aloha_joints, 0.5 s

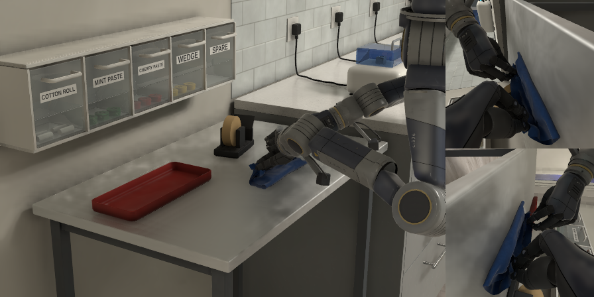R joints 59 45 -119 113 -10 -39 -6, 453 -27 896, 79 -8 -61, 14 99 6, 0, tips 14 38 126, 24 48 125, 6 48 125, -10 43 56, -22 42 51. L joints 97 26 -112 111 59 -44 -101, 466 101 901, 80 -7 -60, 5 100 -5, 0, tips 14 -39 126, 24 -48 125, 5 -48 126, -10 -43 56, -22 -42 51. Torso joints 608. Base. Camera -152 1496 1443, 44 -84 -31, -89 -46 -1
[1.693, 0.453, -1.952, 1.938, 1.022, -0.768, -1.771, 0.00, 0.014, -0.039, 0.126, 0.024, -0.048, 0.125, 0.005, -0.048, 0.126, -0.010, -0.043, 0.056, -0.022, -0.042, 0.051, 1.023, 0.794, -2.081, 1.978, -0.169, -0.676, -0.109, 0.00, 0.014, 0.038, 0.126, 0.024, 0.048, 0.125, 0.006, 0.048, 0.125, -0.010, 0.043, 0.056, -0.022, 0.042, 0.051, 0.608, 0.000, 0.000, 0.000]

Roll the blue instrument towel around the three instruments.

[1.766, 0.566, -2.131, 1.933, 1.112, -0.534, -1.880, 0.00, 0.016, -0.056, 0.121, 0.022, -0.042, 0.122, 0.005, -0.042, 0.122, -0.010, -0.043, 0.056, -0.021, -0.041, 0.051, 1.158, 0.695, -2.207, 1.963, -0.421, -0.614, -0.083, 0.00, 0.016, 0.054, 0.120, 0.022, 0.042, 0.122, 0.006, 0.043, 0.123, -0.010, 0.043, 0.056, -0.021, 0.042, 0.051, 0.608, 0.000, 0.000, 0.000]
